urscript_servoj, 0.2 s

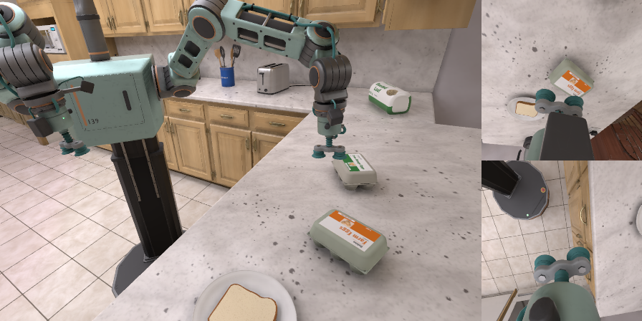R joints 140 9 61 103 49 -43 49, 461 -10 275, -1 12 -99, 63 77 8, 40. L joints 127 12 -52 72 -51 -43 142, 571 564 214, 10 5 -99, 61 78 10, 40. Torso joints 751. Camera 1056 246 517, -86 18 -48, 24 97 -6
servoj([2.4407, 0.1507, 1.0562, 1.8052, 0.8483, -0.7513, 0.8624]) # right
rq_move(0) # right
servoj([2.2227, 0.2176, -0.9130, 1.2567, -0.8954, -0.7433, 2.4721]) # left
rq_move(0) # left
set_torso([0.751])

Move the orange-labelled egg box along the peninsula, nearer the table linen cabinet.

servoj([2.4404, 0.1494, 1.0560, 1.8036, 0.8487, -0.7531, 0.8620]) # right
servoj([2.1100, 0.3016, -0.8113, 1.0330, -0.8694, -0.7934, 2.4584]) # left
